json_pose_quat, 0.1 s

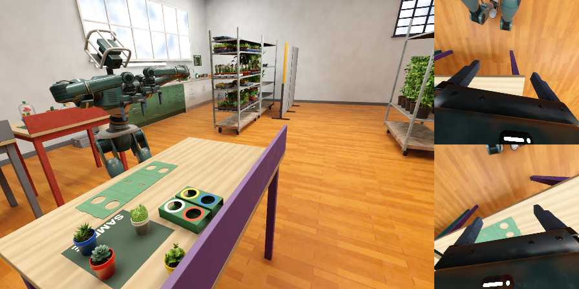R 408 -81 244, 0 0 -100, 0 100 0, 110. L 242 157 260, 0 0 -100, 0 100 0, 110. Base. Camera 1534 -648 501, -62 70 -36, 76 65 -4
{"right": {"position": [0.408, -0.081, 0.244], "rotation": [0.000, 0.000, 1.000, 0.000], "gripper": 0.110}, "left": {"position": [0.242, 0.157, 0.260], "rotation": [0.001, -0.001, 1.000, -0.001], "gripper": 0.110}, "base": [0.000, 0.000, 0.000]}

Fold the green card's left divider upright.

{"right": {"position": [0.409, -0.081, 0.244]}, "left": {"position": [0.242, 0.158, 0.259]}, "base": [0.009, -0.036, 0.044]}
